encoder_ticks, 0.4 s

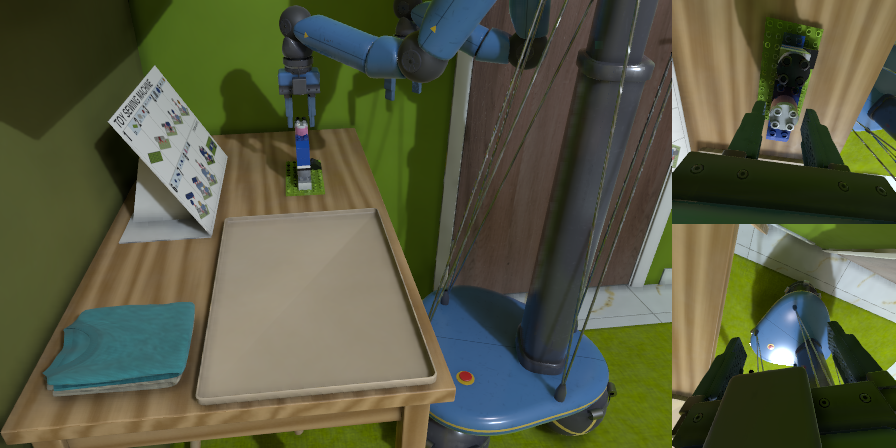R joints 12 -15 127 0 -112 27, 326 -266 158, 0 1 -100, -63 -78 0, 94. L joints -24 26 76 0 -102 132, 546 8 155, 0 0 -100, -95 -30 0, 41. Torso joints 747. Base. Camera 194 1153 574, 20 -84 -51, -98 -22 -2
2183,1881,3490,2051,770,2357,94,1773,2342,2918,2046,885,3547,41,747,0,0,2048

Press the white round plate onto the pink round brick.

2183,1880,3490,2051,771,2357,94,1775,2340,2957,2049,853,3546,41,748,0,0,2048
